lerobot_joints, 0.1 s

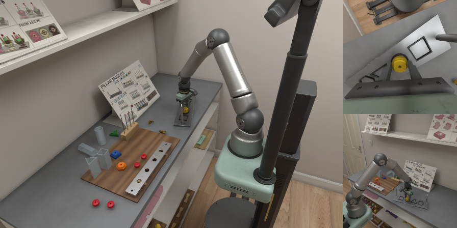R joints 36 35 6 109 -6 37 -11, 462 -256 861, 0 -1 -100, 26 96 0, 44. Torso joints 509. Camera -29 874 1671, 38 -73 -57, -90 -43 -5
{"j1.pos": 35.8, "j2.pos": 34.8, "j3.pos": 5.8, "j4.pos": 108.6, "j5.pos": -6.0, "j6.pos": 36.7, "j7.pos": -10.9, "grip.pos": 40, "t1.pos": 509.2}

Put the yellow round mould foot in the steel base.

{"j1.pos": 35.6, "j2.pos": 35.8, "j3.pos": 5.6, "j4.pos": 108.7, "j5.pos": -6.2, "j6.pos": 35.5, "j7.pos": -10.8, "grip.pos": 31, "t1.pos": 509.3}
